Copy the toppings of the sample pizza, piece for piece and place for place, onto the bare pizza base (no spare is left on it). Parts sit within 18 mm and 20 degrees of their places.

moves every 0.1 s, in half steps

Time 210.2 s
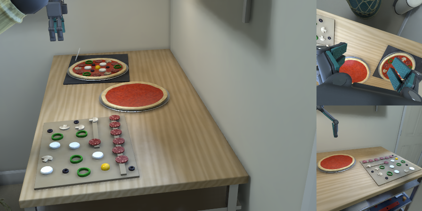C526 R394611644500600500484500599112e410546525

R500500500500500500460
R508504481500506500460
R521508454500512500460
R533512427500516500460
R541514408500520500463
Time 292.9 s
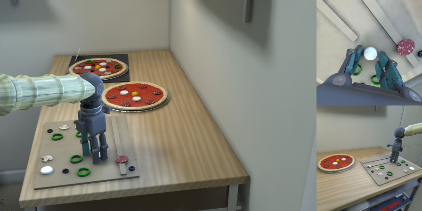C526 R446672520500600500566500425042e386579422

hold
hold
R500496500
R499482502
R500468506
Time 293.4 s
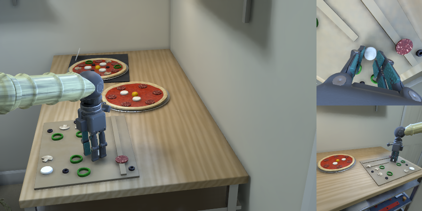C526 R446670520500600500566500425034e386578422

R506464529
R512466554
R521472580
R524478598
R524482606
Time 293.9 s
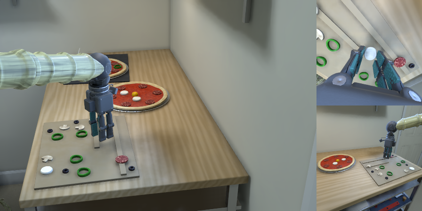C526 R451662540500600500566500425034e395570436

R524488606e556484589
R526490604e554490590
R526492604e549490591
R526494606e546492594
R526496606e542496595
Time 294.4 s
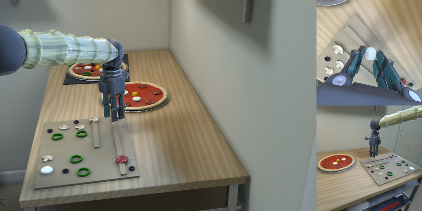C526 R458660569499600500566500425034e410567462

R526496604e537500595
R527498603e534502594
R524498604e531506596
R524500604
R526502604
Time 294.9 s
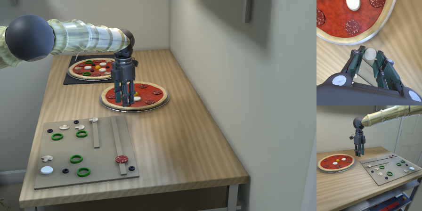C526 R465659598499600500566500425034e419568489

R526502604
R526502604
R527506603
R527506603
R527508603
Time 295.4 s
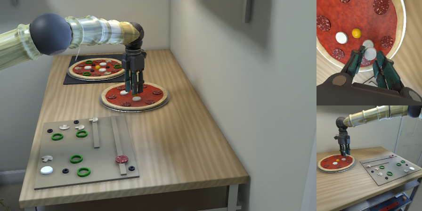C526 R472661624499600500566500425034e423573519

R527512603
R526516598
R521520580
R514520555
R509510526
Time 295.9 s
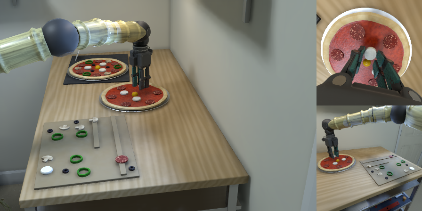C526 R478665649499600500566500425034e422583544

hold
hold
hold
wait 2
R501500498
hold
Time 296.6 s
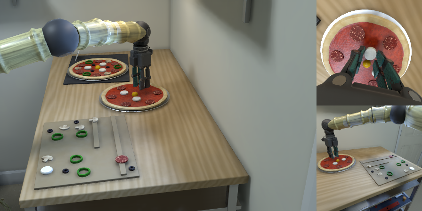C526 R478665649500600500566500425034e422584545

R501500498
hold
hold
hold
R500514500500494500500
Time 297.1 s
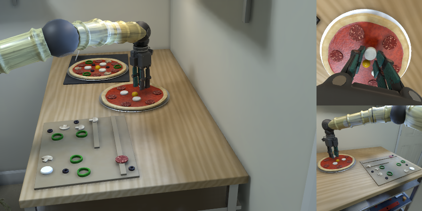C526 R478666648500600500566500425034e423584545

R500528500500490500500
R500530500500492500500
R500520500
R498510499
hold
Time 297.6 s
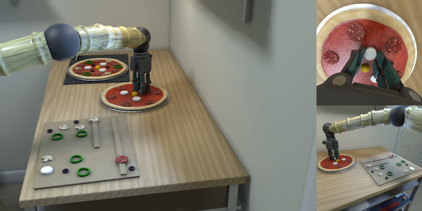C526 R478671648500600500570500428034e423587545

hold
hold
R500500500500500500509
hold
hold
hold
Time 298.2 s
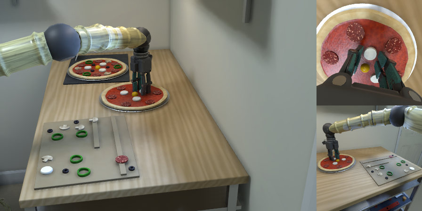C526 R478672648500600500570500428043e423587545

R500490500
R500474500
R488464490
R471464472
R455468450500502500500
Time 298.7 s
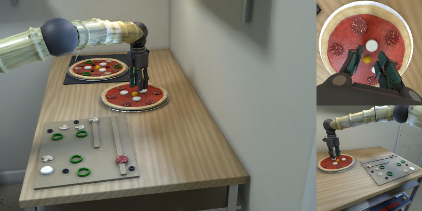C526 R474664644500600500569500428043e423582540

R439474433
R429480424
R426484422
R426490422499502502500
R428492423
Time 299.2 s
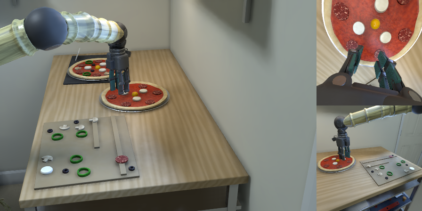C526 R454660623501600501568500427043e422569515

R428494421
R426496421
R426498421499502502500
R426498422
R426500422497502501500
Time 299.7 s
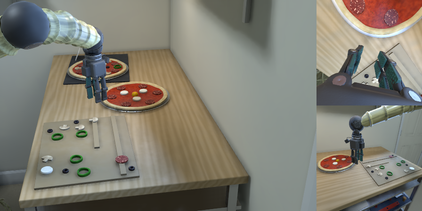C526 R434659602501600501568500426043e416560492

R426502421
R426504421
R428504421499502502500
R426506421
R426508422
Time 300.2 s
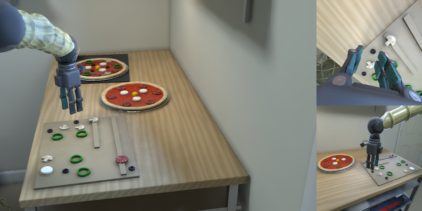C526 R414660580501600501567500426043e408555471

R428510423
R428514423497502501500
R435518432e474510435
R451522449499502502500
R472520468
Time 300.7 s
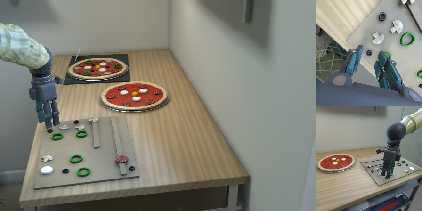C526 R397665562501600501566500425043e400557453

R489508488
hold
hold
hold
R497518497500500500488
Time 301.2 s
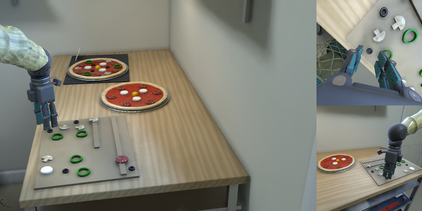C526 R397665562500600501566500425043e400557452

R495536496
R496534499
R499522502
R497510501
hold
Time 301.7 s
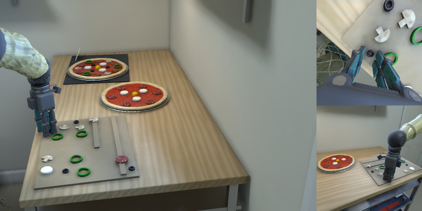C526 R396672561500600500566500425031e402560454

R500500500
hold
R500500500500500500490
hold
hold
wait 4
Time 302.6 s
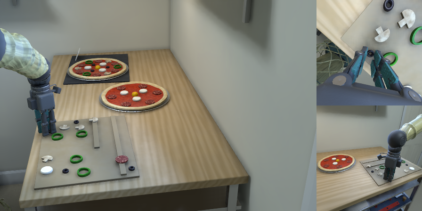C526 R396672561500600501566500425021e402560454

R500500500498500499497
hold
hold
hold
hold
R499482502
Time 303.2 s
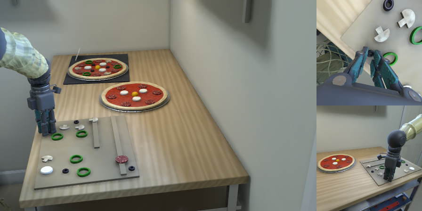C526 R396672561500600500566500425018e402560454

R503466505
R517460520500492500500
R536462538501482503500
R555470559499480502500
R565478573500480500500
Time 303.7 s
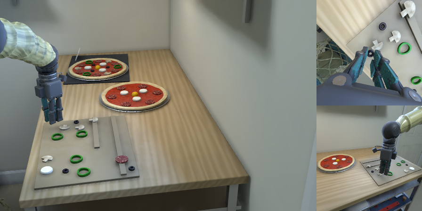C526 R403663569500600500573500432018e403556459

R569484580500480500500e537508570
R572488579500480500500e536512566
R572492577501480498500e533514569
R572494579503480499500
R572496579503480499500
